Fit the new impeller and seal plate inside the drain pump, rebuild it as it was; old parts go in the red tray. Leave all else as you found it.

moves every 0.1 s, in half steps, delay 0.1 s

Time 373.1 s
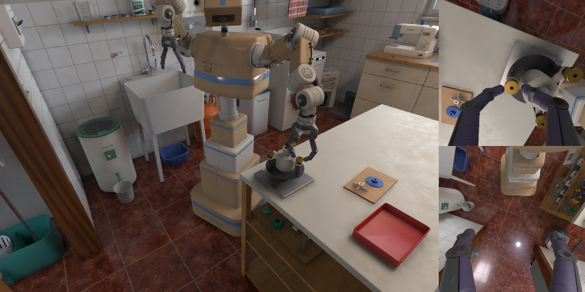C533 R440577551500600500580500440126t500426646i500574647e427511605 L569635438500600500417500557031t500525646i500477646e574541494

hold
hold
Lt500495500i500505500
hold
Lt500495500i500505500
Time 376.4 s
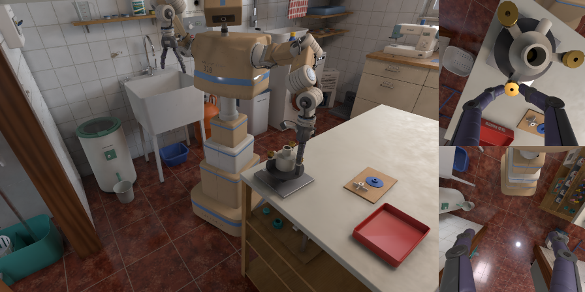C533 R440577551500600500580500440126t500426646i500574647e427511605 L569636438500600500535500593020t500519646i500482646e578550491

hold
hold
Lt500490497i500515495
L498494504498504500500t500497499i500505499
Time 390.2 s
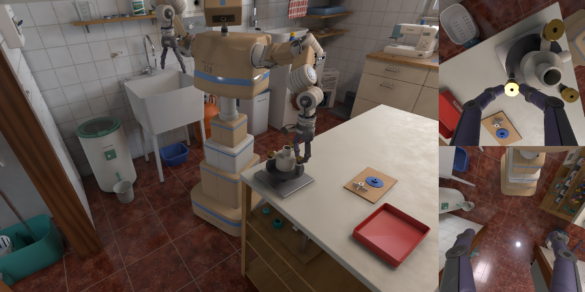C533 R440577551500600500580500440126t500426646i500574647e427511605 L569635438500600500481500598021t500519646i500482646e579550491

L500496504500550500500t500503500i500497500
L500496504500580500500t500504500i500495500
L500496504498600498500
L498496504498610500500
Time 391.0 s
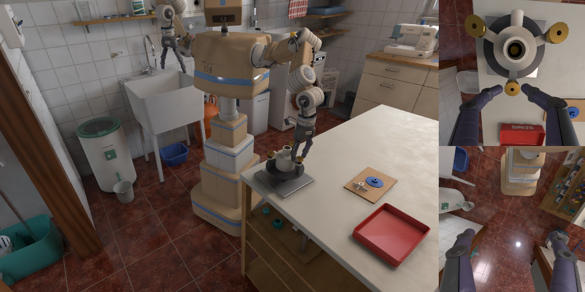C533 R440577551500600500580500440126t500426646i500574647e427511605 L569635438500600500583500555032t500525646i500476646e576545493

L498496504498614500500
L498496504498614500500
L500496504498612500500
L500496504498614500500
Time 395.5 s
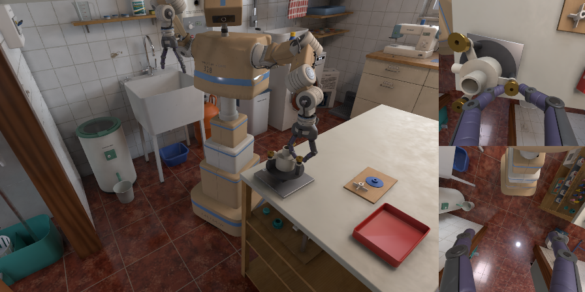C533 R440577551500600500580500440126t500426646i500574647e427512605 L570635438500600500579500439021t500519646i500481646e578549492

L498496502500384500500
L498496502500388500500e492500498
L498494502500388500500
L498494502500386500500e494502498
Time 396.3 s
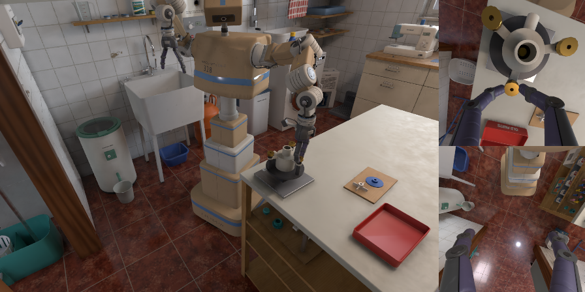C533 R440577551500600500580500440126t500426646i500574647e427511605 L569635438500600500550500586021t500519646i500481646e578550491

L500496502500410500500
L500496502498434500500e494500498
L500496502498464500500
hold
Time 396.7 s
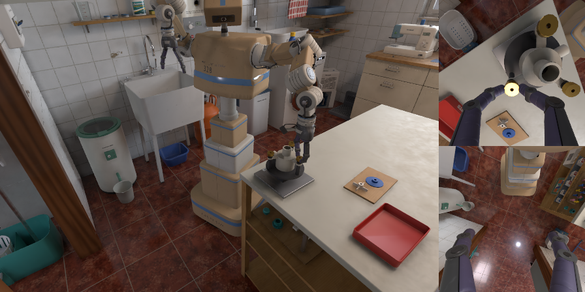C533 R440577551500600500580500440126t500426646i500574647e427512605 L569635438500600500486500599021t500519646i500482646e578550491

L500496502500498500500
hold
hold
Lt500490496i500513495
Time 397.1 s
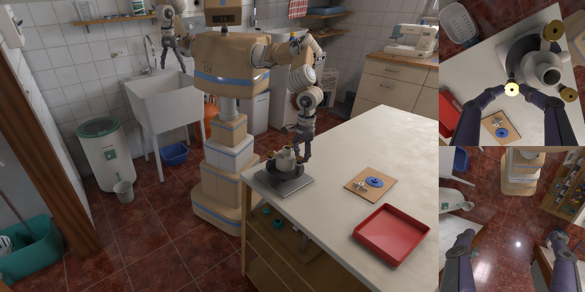C533 R440577551500600500580500440126t500426646i500574647e427512605 L569635438500600500480500598021t500519646i500482646e578550491

L500494504498506500500t500497499i500505499
L500494504498526500500t500501500i500499500
L500496504500550500500t500503500i500497500
L498496504500580500500t500504500i500495500
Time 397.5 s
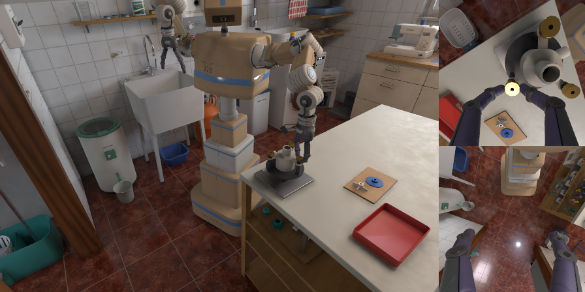C533 R440577551500600500580500440126t500426646i500574647e427512605 L570635438500600500493500600024t500521646i500481646e578549492

L498496504500602500500
L500496504500614500500i500498500
L500496504498614500500i500499500
L500496504498614500500t500501500i500499500
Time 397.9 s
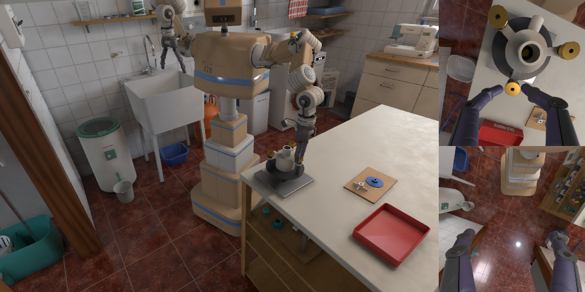C533 R440577551500600500580500440126t500426646i500574647e427512605 L569635437500600500554500584031t500524646i500477646e577546492

L500496506500616500500
L500496504500616498500i500499500
L500496504500616500500
L500496504500612500500
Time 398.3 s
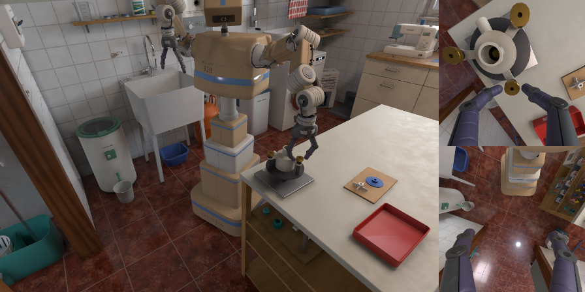C533 R440577551500600500580500440126t500426646i500574647e427512605 L569635437500600500599500515033t500525646i500476646e575543493

L500496504498614500500
L498496504498616500500
L498496504500614500500
L500496504500614500500
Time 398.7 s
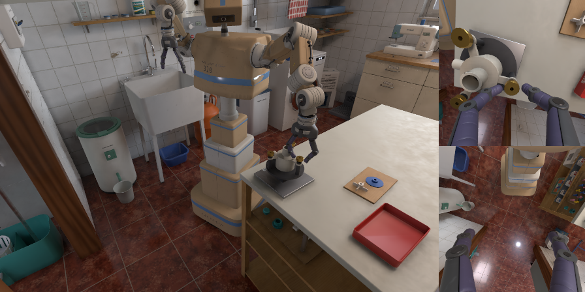C533 R440577551500600500580500440126t500426646i500574647e427512605 L569635438500600500570500428033t500525646i500476646e572539494

L500496504500612500500
L500496504498614500500e488498499
L500496504498616500500e496502498
L500496504500616500500e500506496
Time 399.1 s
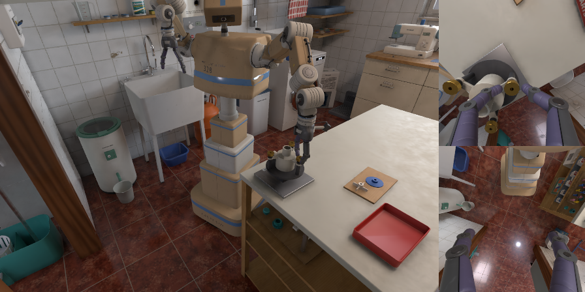C533 R440577551500600500580500440126t500426646i500574647e427512605 L569635438500600500494500400033t500525646i500476646e569538494

L500496502500614500500
L500496502500614500500e498508496
L498496504500614500500
L498496504498614500500e500506496
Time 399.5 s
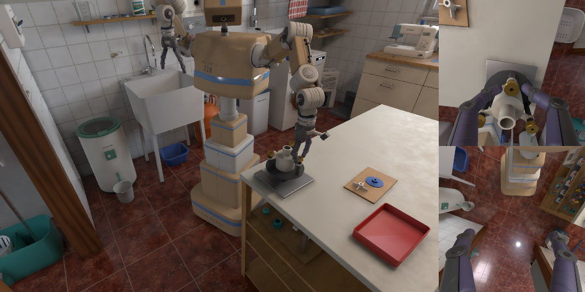C533 R440577551500600500580500440126t500426646i500574647e427511605 L569635437500600500421500439033t500525646i500476646e568538494

L500496504498614500500e502506496
L500496504500612500500e500506498
L500496504500614500500e498506496
L498496504500592500500
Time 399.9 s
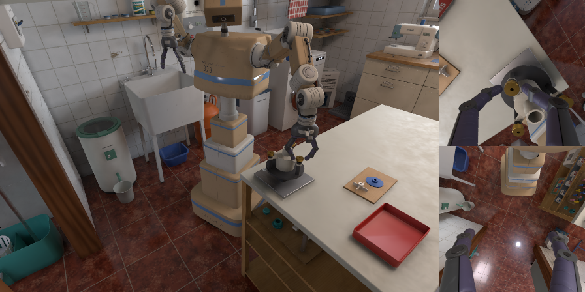C533 R440577551500600500580500440126t500426646i500574647e427512605 L569635438500600500400500508033t500525646i500476646e569538494

L500496504500566500500
L500496504500534500500
hold
hold
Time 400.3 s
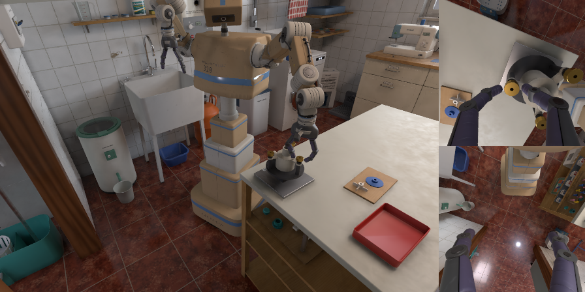C533 R440577551500600500580500440126t500426646i500574647e427511605 L569635438500600500417500556033t500525646i500476646e568537494

L500496502500500500500t500495500i500505500
hold
Lt500495500
L498496504498496500500i500505500
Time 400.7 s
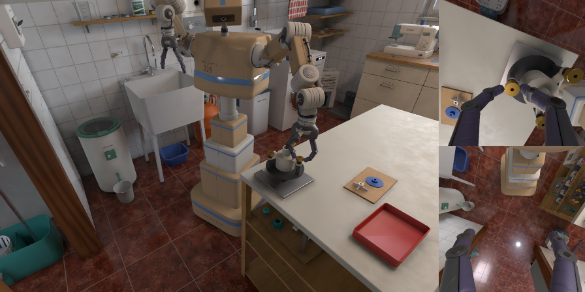C533 R440577551500600500580500440126t500426646i500574647e427511605 L569635437500600500417500556025t500521646i500479646e567537494

L500496504498476500500t500501500i500505500
L500496504500452500500t500497499i500504499
L500496504500424500500t500491497i500510496
L500496504500400500500t500486495i500517493e518516495
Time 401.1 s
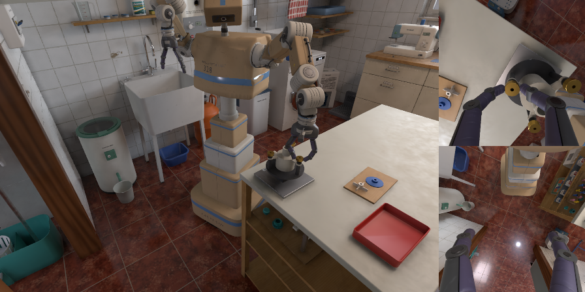C533 R440577551500600500580500440126t500426646i500574647e427511605 L569635437500600500406500535024t500521646i500481647e568537494

L500496504500388500500t500490496i500513495
L500496504500386500500t500489496i500514494
L498496504500388500500t500488496i500516494
L498494504500386500500t500487495i500518492
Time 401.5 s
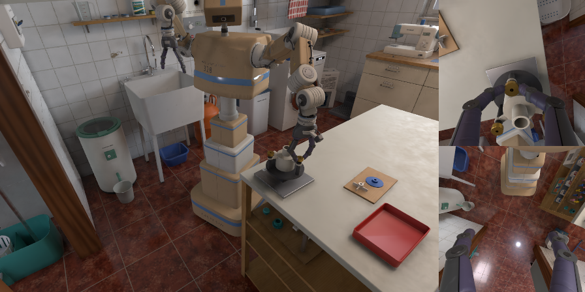C533 R440577551500600500580500440126t500426646i500574647e427512605 L570635437500600500406500465022t500520646i500481646e572540494

L498494504500386500500
L498494504500390500500
L498494504500390500500t500488496i500519493
L498494504500386500500
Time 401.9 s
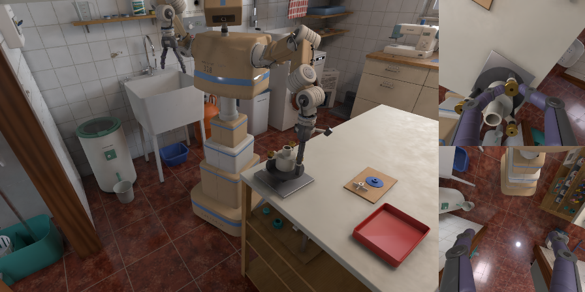C533 R440577551500600500580500440126t500426646i500574647e427512605 L570635437500600500472500404021t500519645i500481646e575543493

L498494504500388500500
L498494502500388500500
L498494502500386500500
L498494502500386500500e500526492
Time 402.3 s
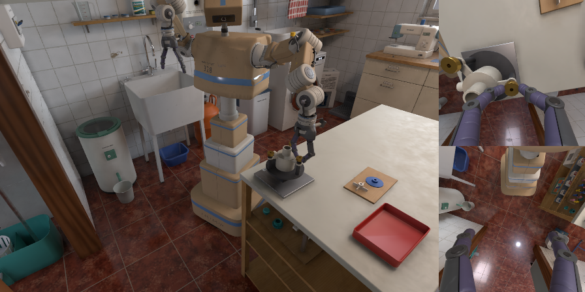C533 R440577551500600500580500440126t500426646i500574647e427512605 L570635438500600500553500415021t500519646i500481646e577546492

L498494502498390500500
L498494502498388500500
L498494502500388500500e492506496
L498494502500388500500e488500497
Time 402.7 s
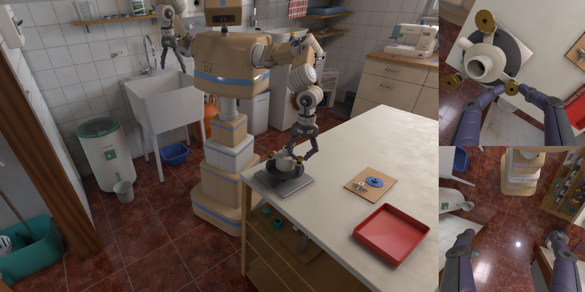C533 R440577551500600500580500440126t500426646i500574647e427512605 L570635438500600500598500481021t500519646i500481646e579550491

L498494502500386500500e490498499
L498494502498388500500
L500494502498386500500e494500498
L500496502500390500500
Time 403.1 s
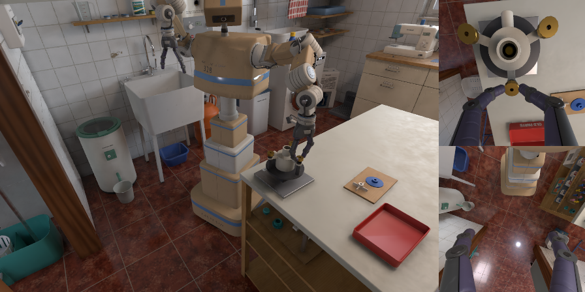C533 R440577551500600500580500440126t500426646i500574647e427512605 L569634438500600500579500561021t500519646i500481646e578550491

L500496502500390500500e490502497
L500496502498390500500
L500494502498410500500e498500500
L500496504500436500500
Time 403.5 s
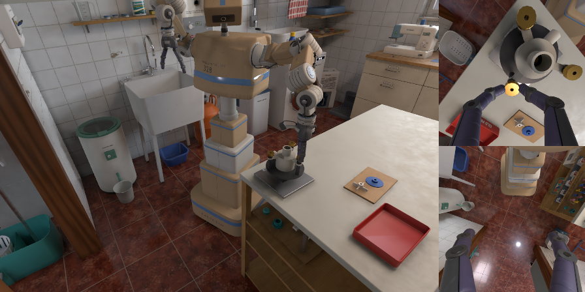C533 R440577551500600500580500440126t500426646i500574647e427511605 L569634438500600500512500599021t500519646i500482646e578550491

L500492504500466500500
L498488504e492492500
L498482504
L500478504498500500500
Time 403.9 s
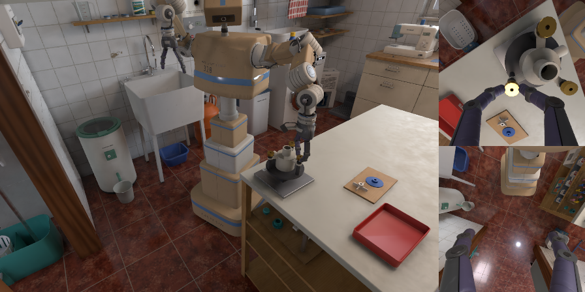C533 R440577551500600500580500440126t500426646i500574647e427511605 L569633437500600500490500600021t500519646i500482646e578549491

L500478504
L500480506
L498486504
L498492504
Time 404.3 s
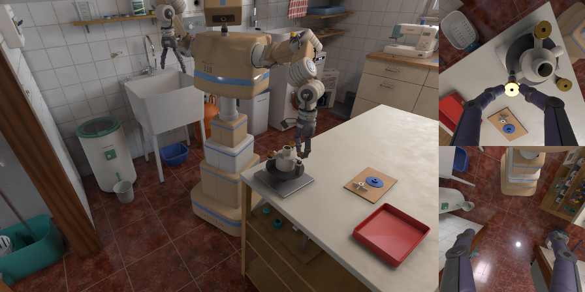C533 R440577551500600500580500440126t500426646i500574647e427511605 L569629437500600499490501599021t500519646i500482646e578546492

hold
hold
L517508513500524500500
L535520522500552500500
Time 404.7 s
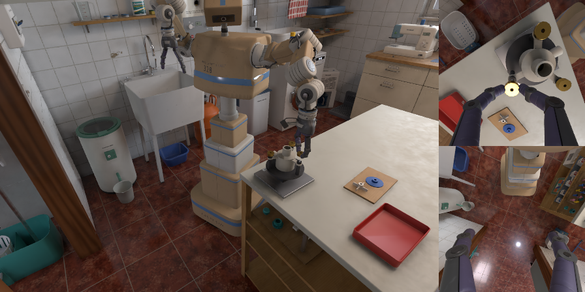C533 R440577551500600500580500440126t500426646i500574647e427511605 L569629437500600499492501600021t500519646i500482646e577546492

L550528530500578500500
L552532531500594500500
L550532532500604500500
L548530532500608498500
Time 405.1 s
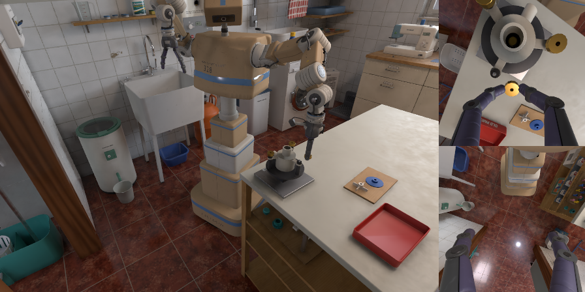C533 R440577551500600500580500440126t500426646i500574647e427511605 L580637443500600500549500587021t500519646i500482646e586546495

L546528530500606498500
L543530526500606500500
L539534524500606500500
L537536524500608500500
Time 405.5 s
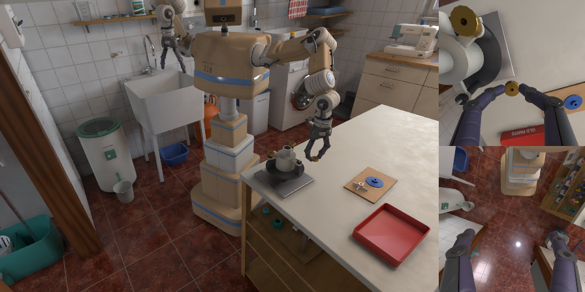C533 R440577551500600500580500440126t500426646i500574647e427512605 L589644448500600500596500527021t500519646i500482646e593547499

L533540522498608500500
L529548521498608500500
L525556517498606498500
L521562515500604498500
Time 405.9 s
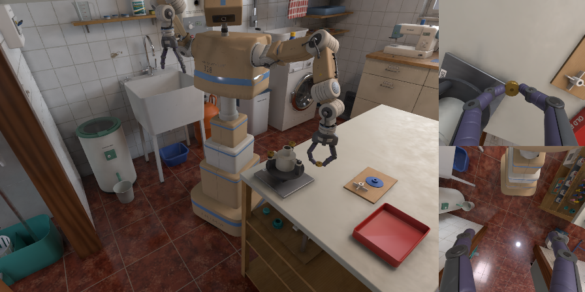C533 R440577551500600500580500440126t500426646i500574647e427512605 L596654452500600500587500450021t500519646i500482646e595548499

L512558509500582500500
L506550506498556500500
L502534506498528500500
L500518504498510500500
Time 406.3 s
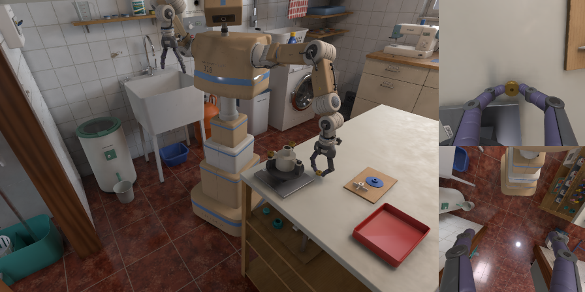C533 R440577551500600500580500440126t500426646i500574647e427512605 L599667453500600500549500413021t500519646i500482646e593555496

L500506502
hold
hold
hold
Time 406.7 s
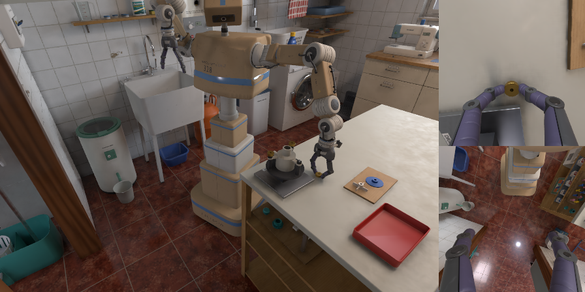C533 R440577551500600500580500440126t500426646i500574647e427511605 L599669453500600500547500412021t500519646i500482646e592557495

Lt500494498i500510497
Lt500501500i500501500
Lt500502500i500498500
L498494504t500504500i500496500
L498472504500504500500t500508500i500491500
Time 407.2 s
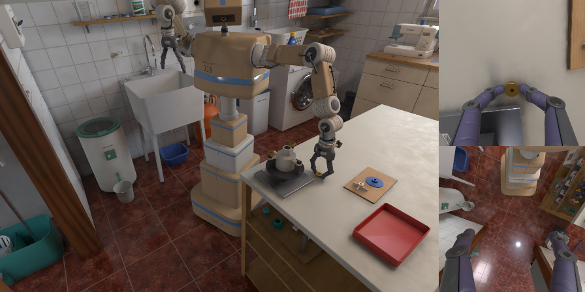C533 R440577551500600500580500440126t500426646i500574647e427512604 L599669453500600500547500412024t500521646i500480647e592557495

L498446504500516500500
L496422506500552500500i500495500
L494406506500588500500
L490406506500606498500e461426512
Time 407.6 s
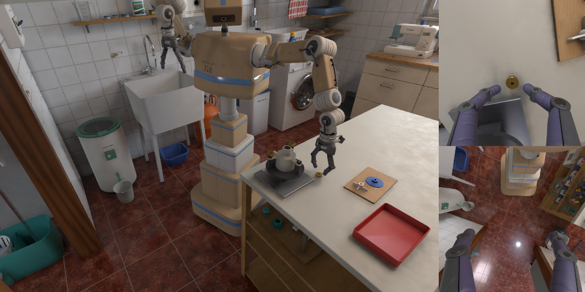C533 R440577551500600500580500440126t500426646i500574647e427512605 L598660453500600499531500405039t500528646i500472647e592549497

L488416509500610498500e452434510
L485424511502610500500
L479428513502610500500e465450516
L469436516500610500500e481456523
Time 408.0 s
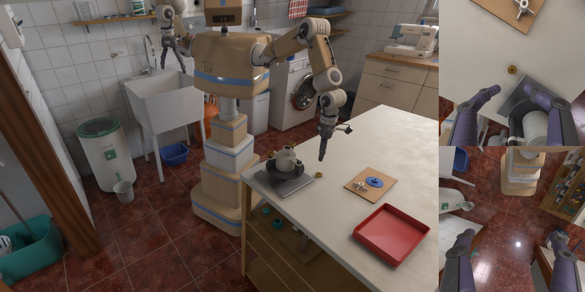C533 R440577551500600500580500440126t500426646i500574647e427512605 L596644454500600499463499407040t500529646i500472647e584534501

L461444520500608500500e497464526
L451456524500608500500e503472524
L439468527500610500500e507480520
L428484532502610500500e509490512
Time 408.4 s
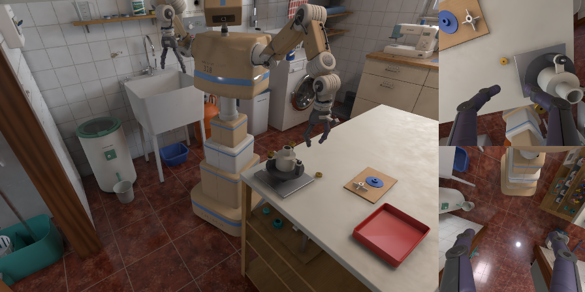C533 R440577551500600500580500440126t500426646i500574647e427512605 L589631457500600499407500463040t500529646i500472647e582524507

L422494534502606498500e510500505
L432498531500586500500e510506499
L449498525500560500500e506508498
L473498515500530500500e502506494
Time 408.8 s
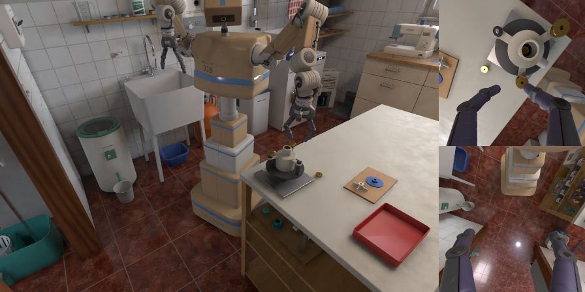C533 R440577551500600500580500440126t500426646i500574647e427512605 L573629464500600499411500545040t500529646i500472647e585523510

Le500506494
hold
hold
L498508502t500499500i500501500e505514490
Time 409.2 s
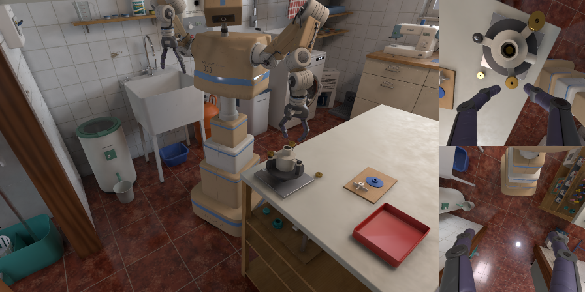C533 R440577551500600500580500440126t500426646i500574647e427512605 L569629465500600500417500556040t500529646i500472647e585523509

L498520502t500496499i500506499e513526483
L500524502t500499500i500501500e511528481
L500520502t500495499i500508498e503520486
L500514504500500500500t500500501i500499500e497512488
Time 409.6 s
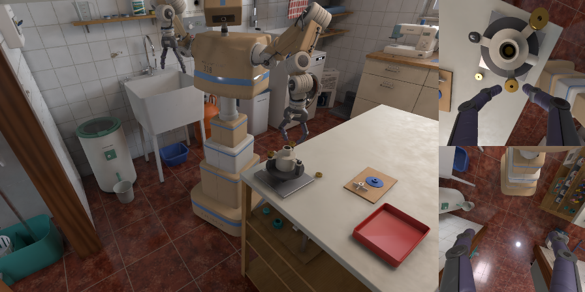C533 R440577551500600500580500440126t500426646i500574647e427512605 L569633465500600500417500556035t500527646i500475646e588527507

L500510504
L500504504
Li500498501
hold
